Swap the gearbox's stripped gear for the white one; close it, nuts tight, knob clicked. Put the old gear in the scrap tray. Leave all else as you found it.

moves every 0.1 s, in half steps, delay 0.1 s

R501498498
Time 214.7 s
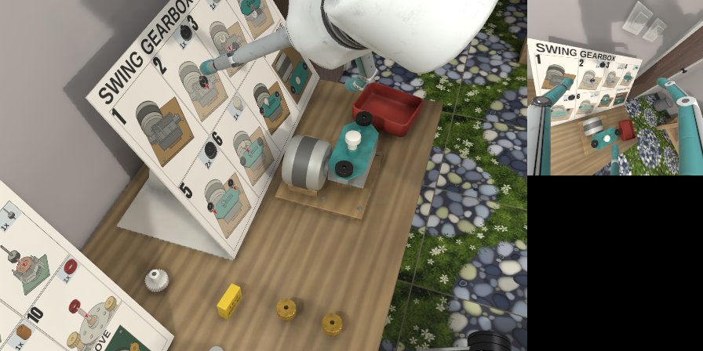C548 R504584380475559577591486540175t500404700i583548700m417548700e549513404

R508504500496496499500t500506500i495497500m505497500e510494516
R518514506486488495500t500512500i490494500m510494500e527486535
R529524512477482491500t500512500i490494500m510494500e543480560
R537532516470476487500t500511500i491495500m509495500e554480580
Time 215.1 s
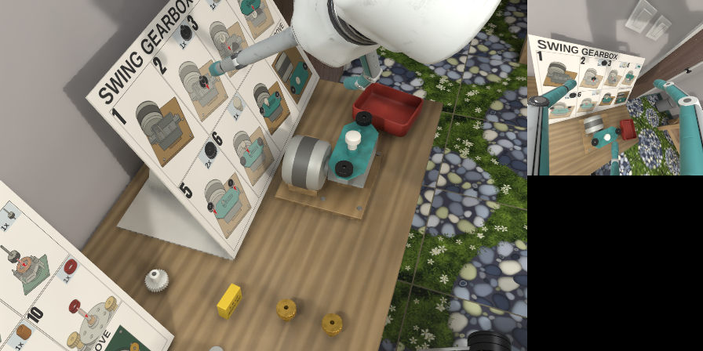C548 R505586381473563573589487544161t500413700i575543700m425543700e551512406

R541536517468474485500t500511500i490495500m510495500e554492596
R541538519465472484500t500511500i490495500m510495500
R541540519465472482500t500511500i491495500m509495500
R541540519466472479500t500511500i491494500m509494500
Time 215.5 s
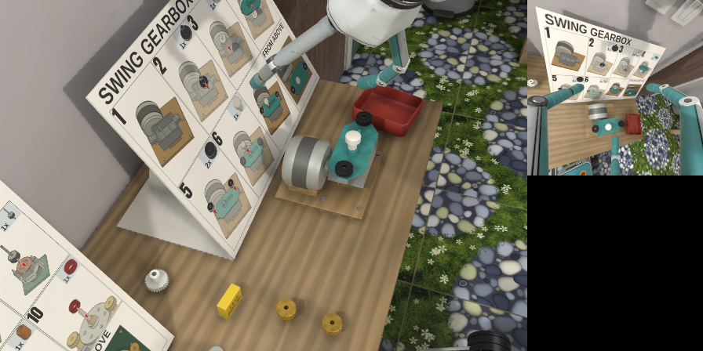C548 R511593383469577556580489559133t500427700i563537700m437537700e559510420

R539540517468472477500t500511500i491494500m509494500
R539540517470472476500t500511500i490494500m510494500
R537542518470472476500t500511500i490495500m510495500
R537542518472472476500t500511500i490494500m510494500
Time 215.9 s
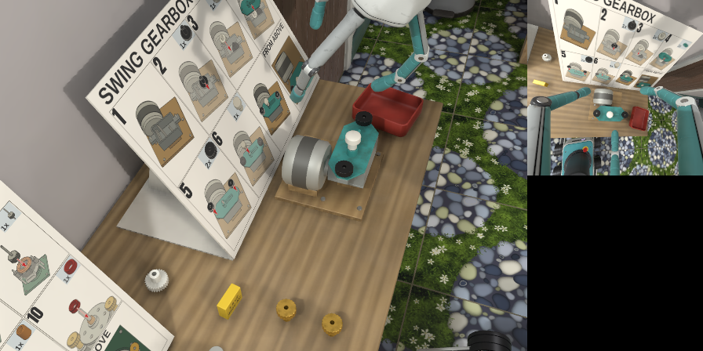C548 R517601385472589536568492573105t500442700i552530700m448530700e565519439

R537542518471470474500t500511500i490494500m510494500
R537542518473470472500t500512500i490494500m510494500
R535542518475472471500t500512500i490494500m510494500
R535542516477472471500t500512500i490494500m510494500
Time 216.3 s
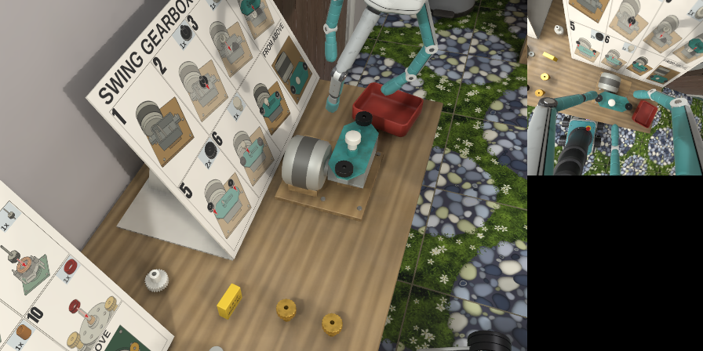C548 R524609387482597517554496584076t500457700i539523700m461523700e572531454

R532542515479474470500t500512500i489494500m511494500
R530540513479474472500t500513500i489494500m511494500
R523530511485480479500t500506500i489494500m511494500
Rt500506500i495497500m505497500
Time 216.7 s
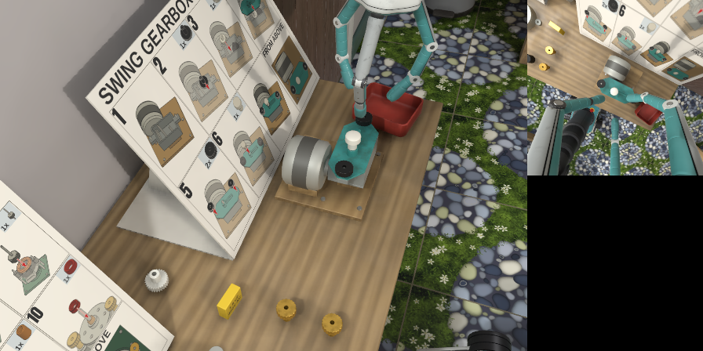C548 R530616389496600503540499592045t500473700i526515700m474515700e576543463

R508504500497496495500t500502499
R503500497t500510498i491495497m509495497
Rt500501500i498499500m502499500
hold
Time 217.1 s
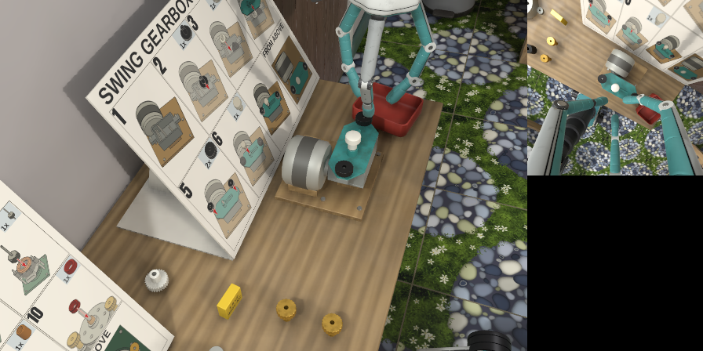C548 R531618389500600500537500593028t500480698i518510698m482510698e577546465

hold
hold
R503496495
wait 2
R501496496
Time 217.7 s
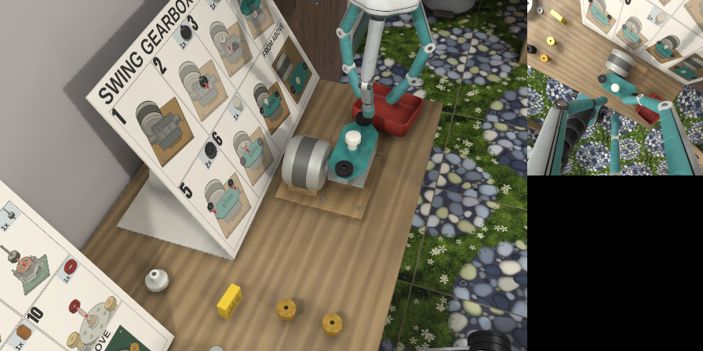C548 R531618389500600500537500593033t500477700i520512700m480512700e577546465

hold
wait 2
R491510496
R480526494
R470548495
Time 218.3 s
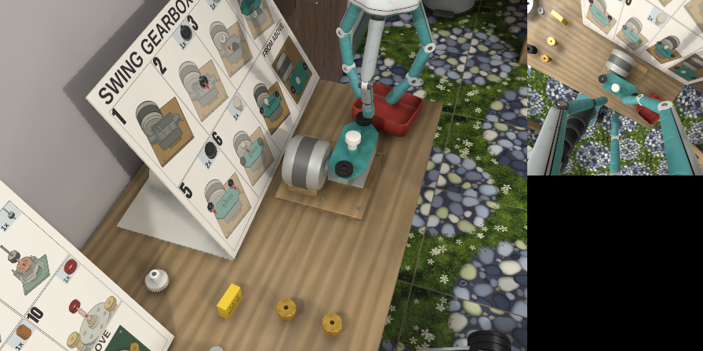C548 R531618389500600500537500593033t500477700i520512700m480512700e577546465

R468564495
R478566495
R489560496
R497546497
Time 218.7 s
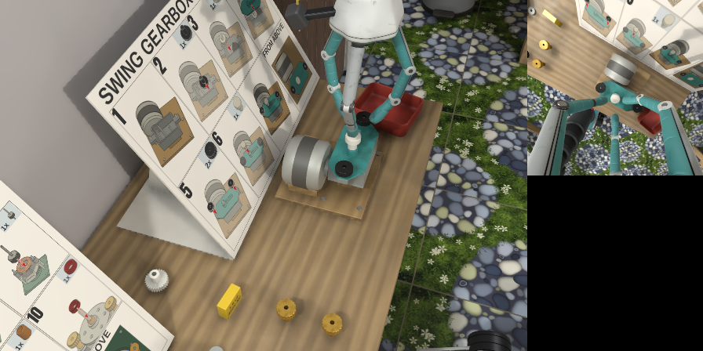C548 R526627389500600500537500593033t500477700i520512700m480512700e572550464

R501532498
R501518498
hold
hold
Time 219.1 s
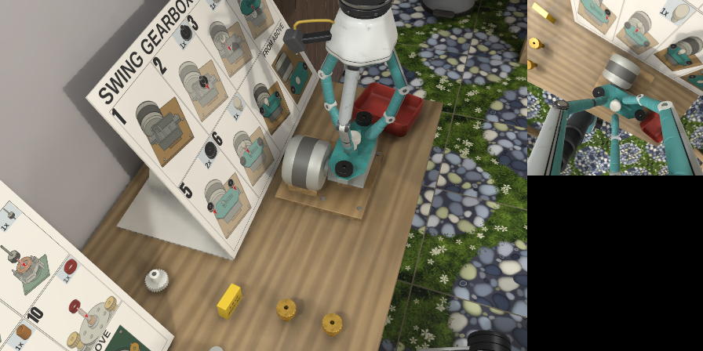C548 R526634389500600500537500593033t500477700i520512700m480512700e571553464

hold
R501498498500502500500t500503500i497498500m503498500
R501498498500504500500t500505500i495497500m505497500
Rt500505500
R501498498500506500500t500505500i495497500m505497500
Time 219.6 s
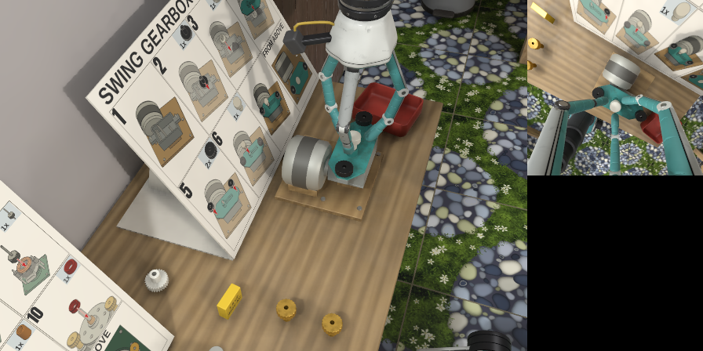C548 R526634389500600500538500593028t500480700i517510700m483510700e571553464

R501498498500506500500t500505500i495497500m505497500
R501498498500506500500t500505500i495497500m505497500
R501498498502506500500t500501500i498499499m502499499
R501498498502506500500t500512495i483490493m516490493
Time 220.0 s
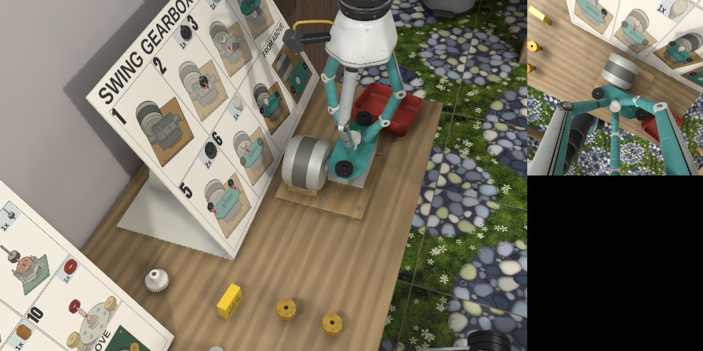C548 R526634389500600500541500591019t500485700i514508701m487508700e571553464

R501494496t500524489i468482484m531482484
R501488498500500500500t500533485i459477477m540477477
R501484498t500531486m540477477
R503480497m540476477
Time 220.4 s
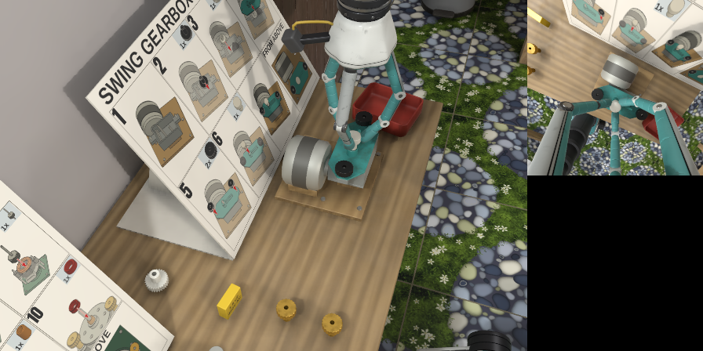C548 R526634389500600500543499590015t500487698i513507700m488507699e570553464

R503484497500498500500t500529488i459477477
R501484498500496500500t500528488
R501474498500498500500e508490500
R499464494500504500500e508482498
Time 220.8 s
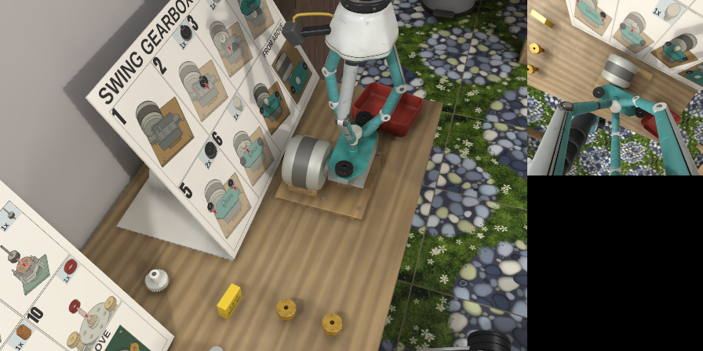C548 R526631389500600500542500591014t500488698i513507699m488508699e571552464

R492460483500526500500
R480466470500554500500
R469486454500584500500
R458510442500604500500e448474453
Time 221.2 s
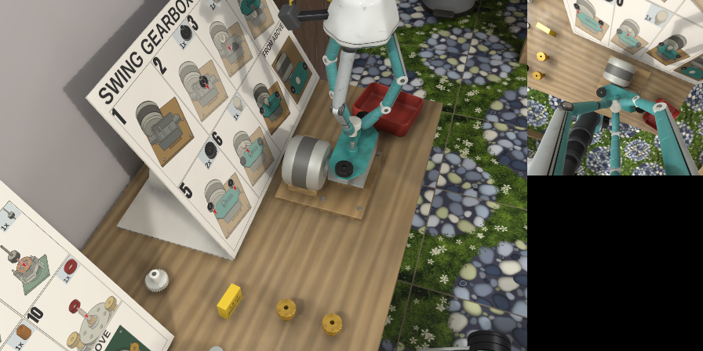C548 R524626387500600500552500585014t500488698i513507699m488508699e570548462

R454532435500616502500i459478476
R453544433500622502500
R453552433500624502500
R454558435500624502500e439496441
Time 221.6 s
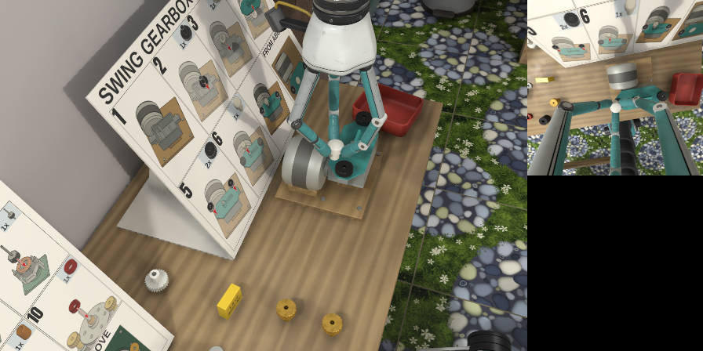C548 R517629377500600500592500539014t500488698i512507699m488508699e560544453

R454562437500624502500e440498436
R457562438500624502500e444500439
R462558445499612502500e452504444
R471552455499592502500
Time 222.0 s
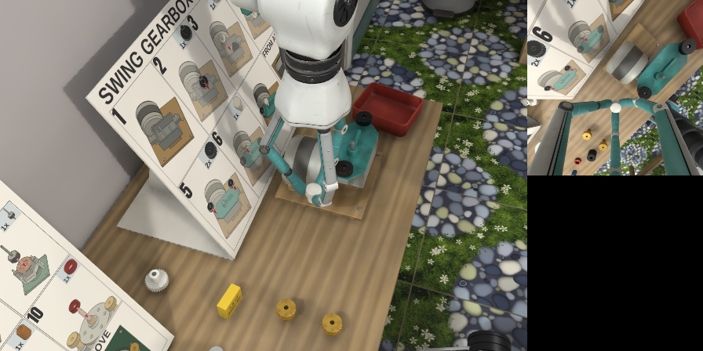C548 R509639367500600501596500470014t500488698i512507699m488508699e549543442

R483536471498560500500
R492518485500532500500
hold
hold
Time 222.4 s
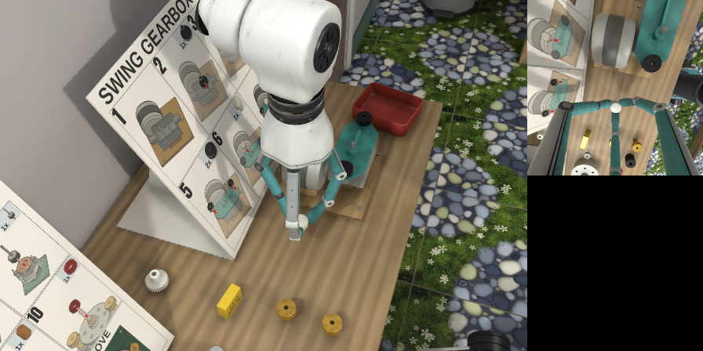C548 R505647362500600500575500434014t500488698i512507699m488508699e544544436

Rt500528489i458479477
hold
R500508498t500524491i462481480m537478480
R501528498t500522492i465482482m534480482
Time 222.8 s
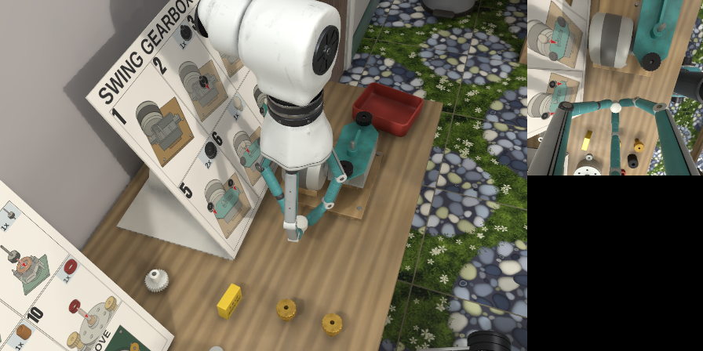C548 R505647362500600500574500433014t500488698i512508699m488508699e544544436

R501542498t500520493i468483484m532481484
R501544498t500519493i469484484m531483484
R501534498500500502500i470485485m530483485
Rt500518494i471485486m530484486
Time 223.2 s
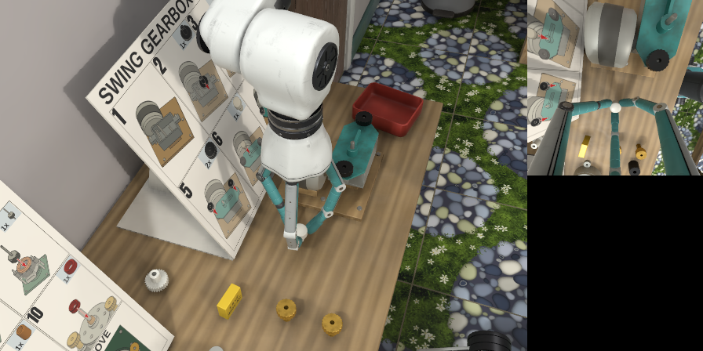C548 R505652362501600500574500433015t500487698i512508699m487507699e542547435

Rm529484486
Rt500517494i472486487m529485486
hold
hold
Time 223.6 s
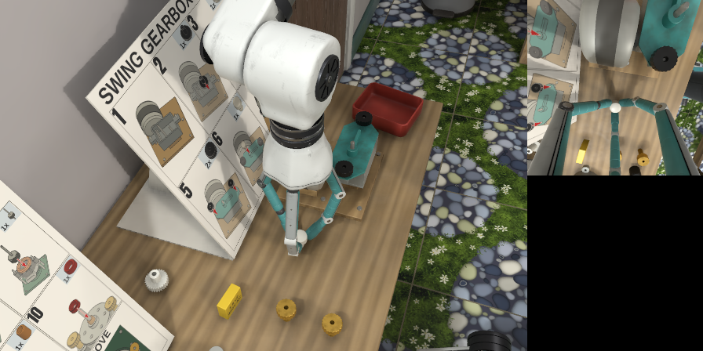C548 R505655362500600500574500433015t500487698i512508699m487507699e542548435

R501498498500502500500t500509497i486493494m515492494
R500498498500504500500t500500501i499500500m500500501
R500498498500506500500t500499500i501500500m499500500
R501498498500506500500t500498500i501501500m499501500
R501500498500506500500t500498499i501501499m499501499
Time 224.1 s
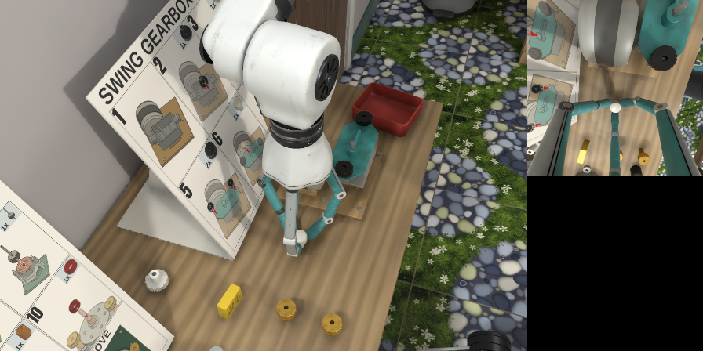C548 R505655362500600500573500432019t500485699i513509700m486508700e542548435

R501496498500506500500t500498500i502501500m498501500
R501482498t500494500i505503500m495503500
R504464499500504500500t500495501
R510452506500512500500i503501500m497502500
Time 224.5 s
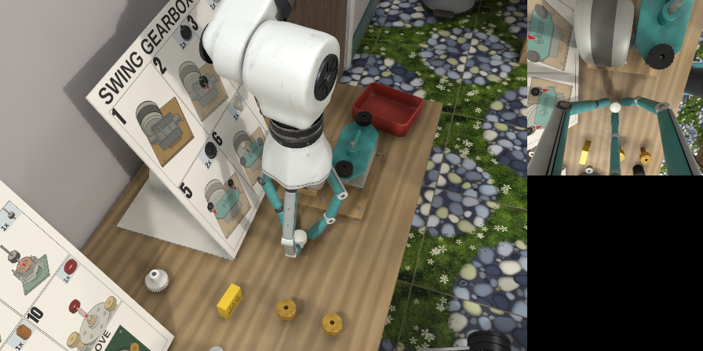C548 R505654362500600500571500430025t500482699i516510699m483509700e542548435

R518448514500522500500i501500500
R526446523500532500500
R531446528500540500500t500499500
R534446529500542500500
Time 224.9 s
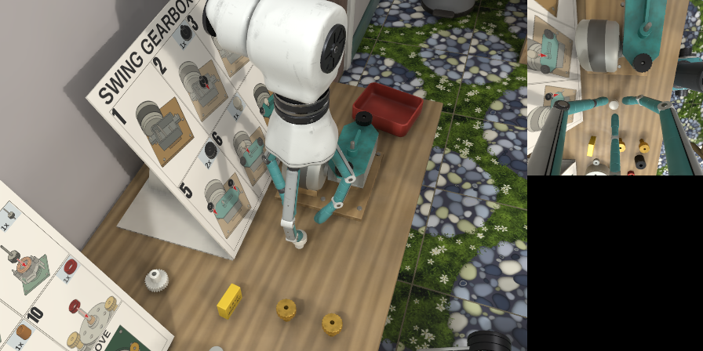C548 R507647364500600500563500423032t500478699i519511699m480511700e546543438

R534448531500544500500e549464534
R534450531500544500500
R535452533500544500500
R536456532501544498500
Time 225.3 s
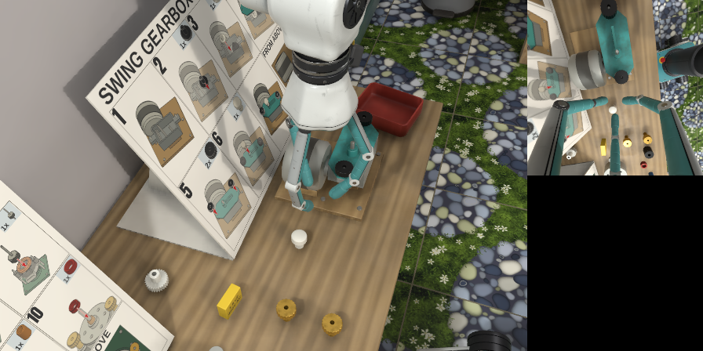C548 R512638369499600500543500410032t500477699i519511699m480511700e554537443

R536460532501544498500
R536472532501542498500
R535486533500540500500
R529510526500534500500
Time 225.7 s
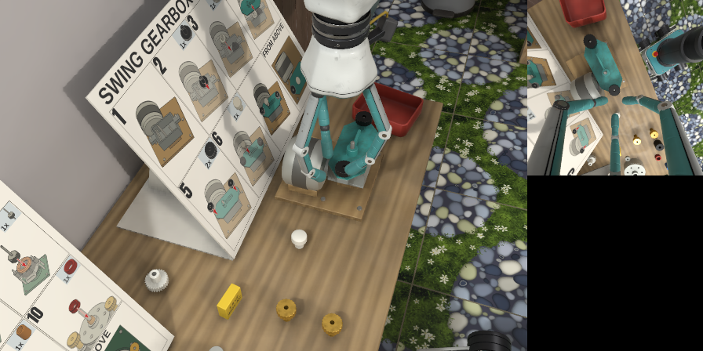C548 R518632375500600500519500402032t500477699i519511699m480511700e562533448

R518532516500526500500
R510540506500516500500
R504538501
R503524497
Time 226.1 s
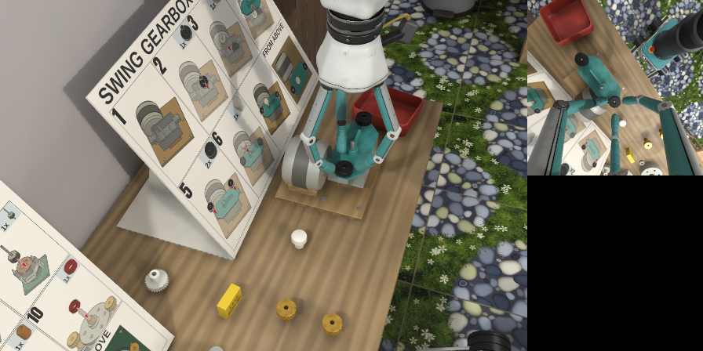C548 R522636379500600500503500400032t500477699i519511699m480511700e565534451

R501510498
hold
hold
hold
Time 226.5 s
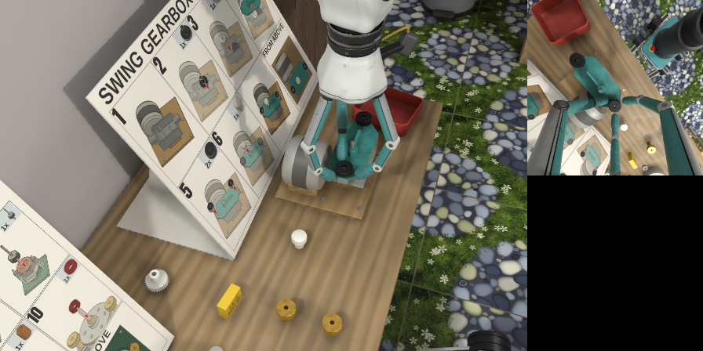C548 R522639379500600500501500400032t500477699i519511699m480511700e564535451

R501498498500498500500t500505500i496497500m505497500
R501498498502496500500
Rt500505500i496497500m505497500
R501498498500494500500t500505500i496498500m505497500
R501498498500490500500t500505500i495497500m505497500
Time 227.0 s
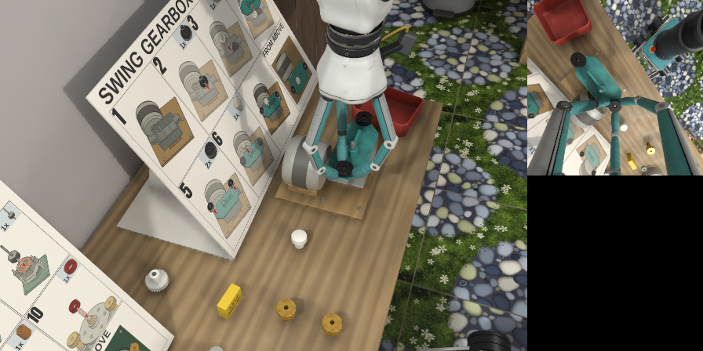C548 R522639379500600500503500400022t500482700i515509700m485509700e563535451

R501498498500482500500t500503499i496498498m505497498
R501498498500462500500t500509496i488492495m513492494e501508506
R501498498500438500500t500516494i480487491m522488490
R501498498500404500500t500518493i478486490m524488489
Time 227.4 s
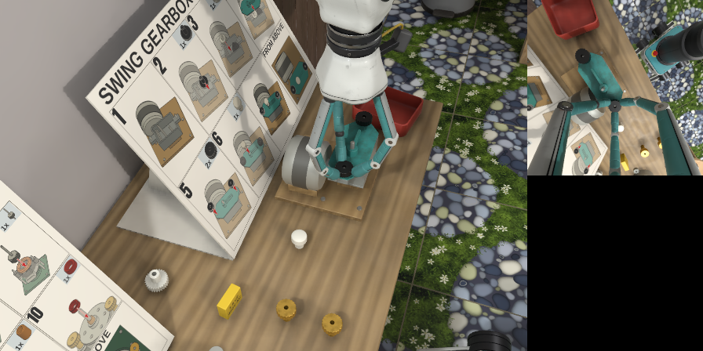C548 R522639379500600500517500401019t500484699i514509699m486507700e563536451

R501498498500378500500m523488490
R500496498500360500500i480486491e497532515
R501496498500352500500i480485491
R501496498502348500500m522487490
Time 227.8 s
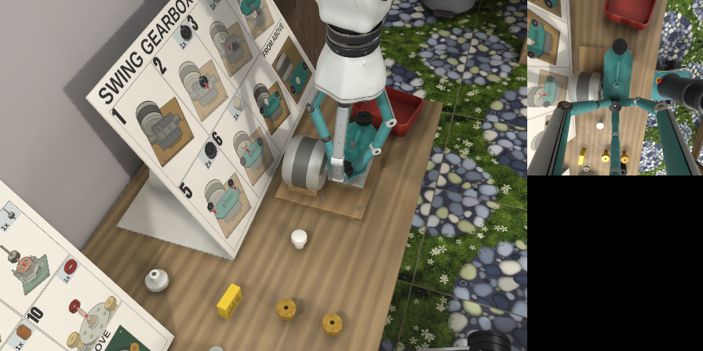C548 R522639379500600500575500434018t500485698i513509699m487508699e563540453

R501496498500348500500e496532511
R501496498500348500500
R501496498500348500500e501524512
R501496498500348502500
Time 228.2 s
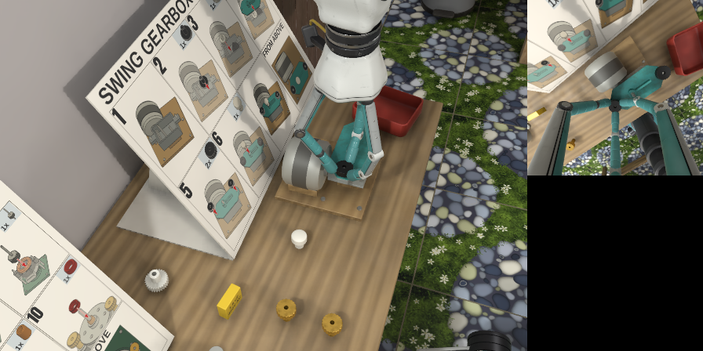C548 R522639379500600500599500513018t500485699i513509699m487508699e562545455

R501496498500348502500
R501496498500348500500e500524510
R501498498500348500500
R501496496500348500500
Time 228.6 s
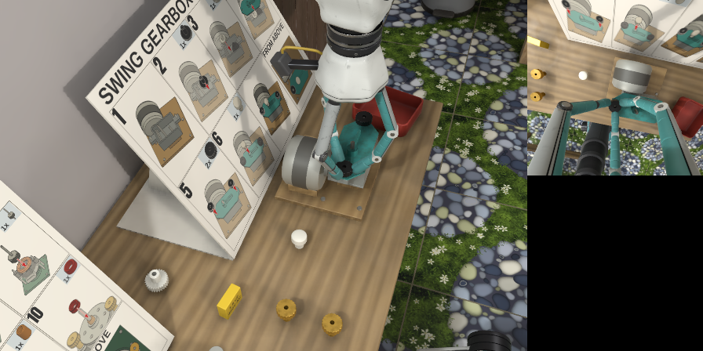C548 R522639379500600500554500584018t500485699i513509699m487508699e561549456

R501496498500348500500t500516494i481484490e500528510
R501496498500346500500
R501496496500348500500e502518508
R501496496500348500500
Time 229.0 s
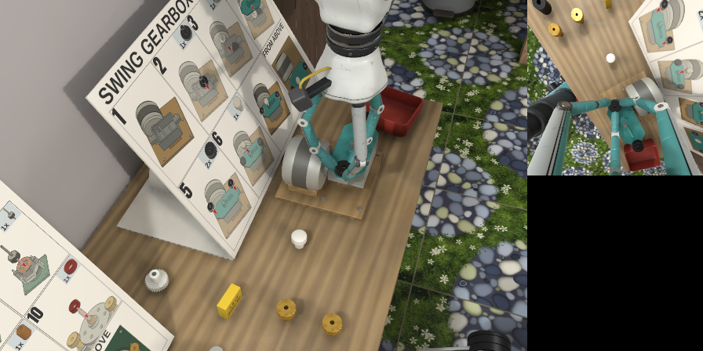C548 R522639379500600500472500596018t500484698i513508699m487508699e561553457

R501496496500348500500
R501496496500348500500e499524506
R501496498500348500500
R501496498502346500500m521486491e502518508
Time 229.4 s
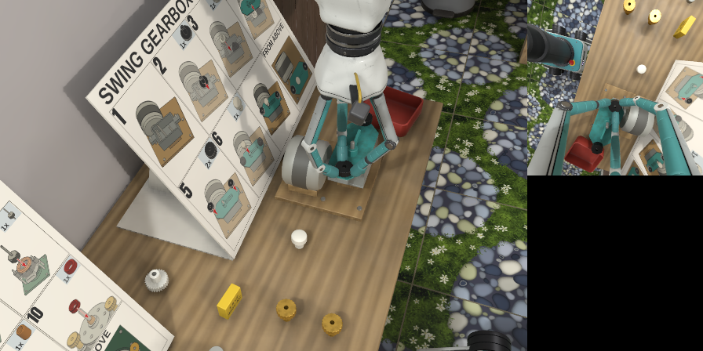C548 R522639379500600500409500541018t500484698i513508699m487508699e560556458

R501496498500350500500
R501496498502364500500
R503496497500386500500e503514505
R501496498500424500500
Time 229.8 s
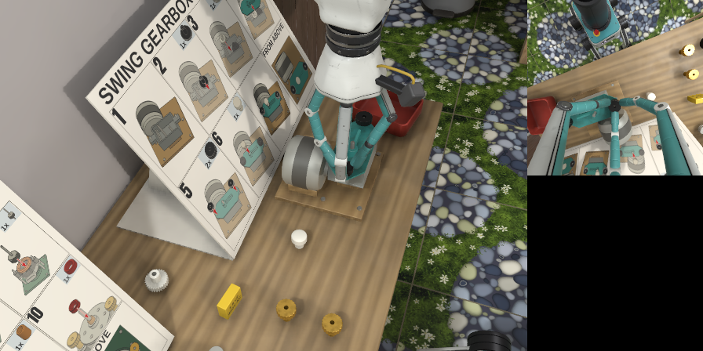C548 R522639379500600500408500462018t500484698i513508699m487507699e560559458

hold
hold
hold
hold
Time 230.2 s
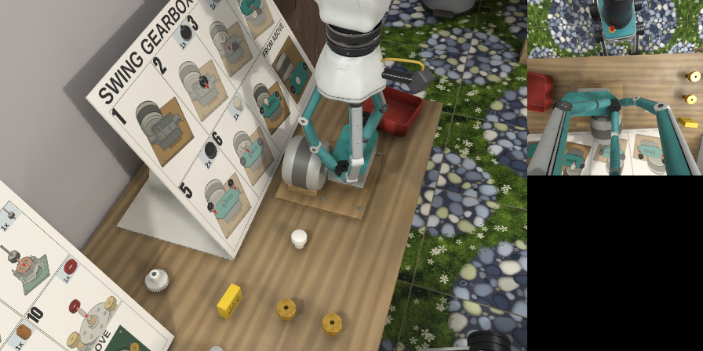C548 R522639379500600500420500440018t500484698i513508699m487507699e560560459

hold
hold
Rt500517495i481484491
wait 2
R504494499502504500500t500509497i490492496m511493496
R504494499502514500500t500500499i500501500m499500500
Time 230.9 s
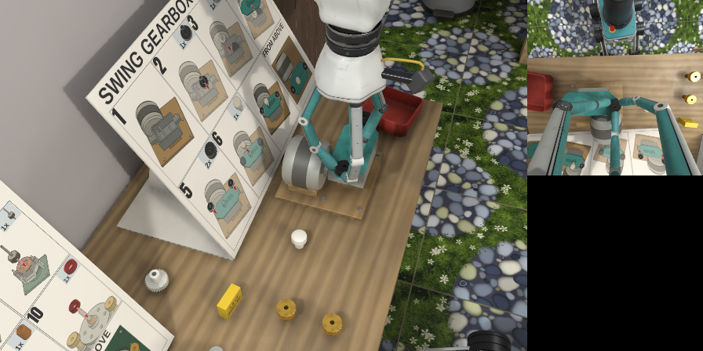C548 R521639379500600500420500440018t500484699i514507699m487507699e560560459

R504490499500536500500t500499500i500501500m499500500
R503488497500562500500t500498500i501501500m498500500
R501488498500594500500t500498500m499500499e509484504
R501492498500620500500t500497500i502501500m498500500e506482499
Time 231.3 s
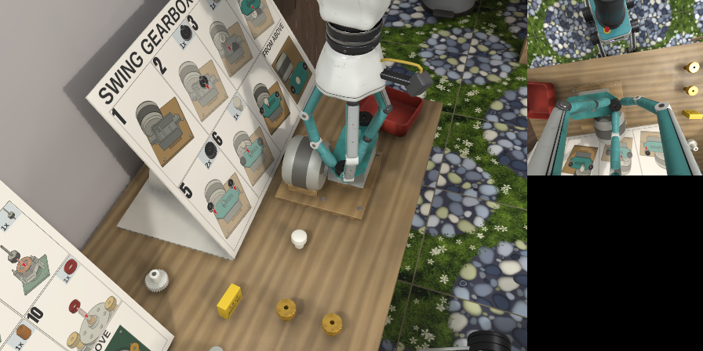C548 R522638379500600500411500455022t500482699i515509699m485509700e560559459

R501494498500634500500t500499500m498501500e508478500
R501496498500642500500t500499500i502501500m497502500
R501498498500644502500i502501500
R501498498500644502500t500499501m498501500
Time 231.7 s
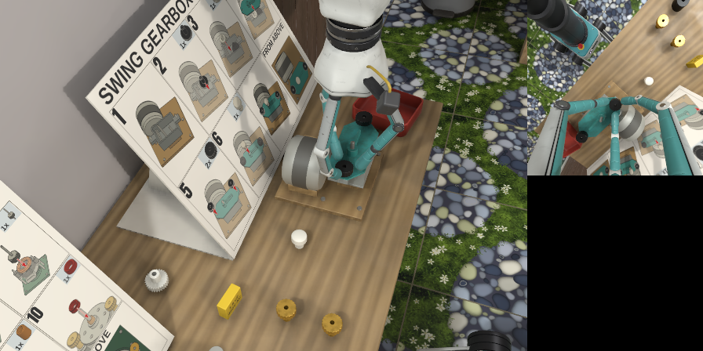C548 R522637379500600500403500524027t500480699i517510699m483510700e560556458

R501498498500644500500t500499501e508484500
R501498498500644500500t500499501
R501498498500646500500t500499500
R501498496500646500500e508478500
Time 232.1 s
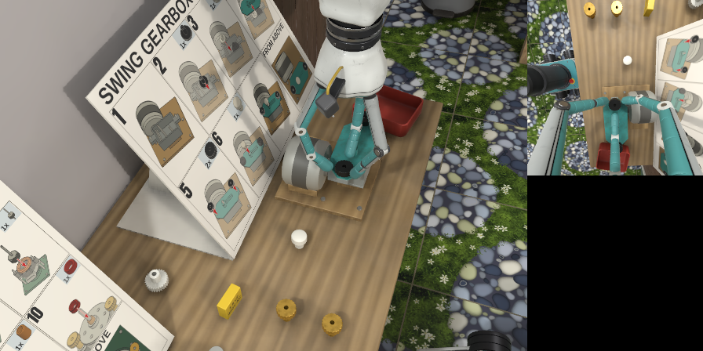C548 R522637379500600500451500587030t500479700i519511700m481511699e561553458

R501498498500646502500
R501496498500644502500
R501498498500644500500e507480496
R501498498500644500500
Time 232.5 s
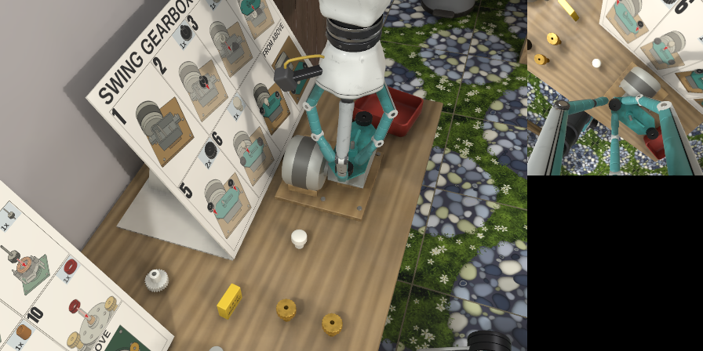C548 R522637379500600500531500595030t500478699i519511700m481511699e561549457

R501498498500646500500
R501496498500646502500e507480494
R501498498500646500500
R501498498500644500500e509474496
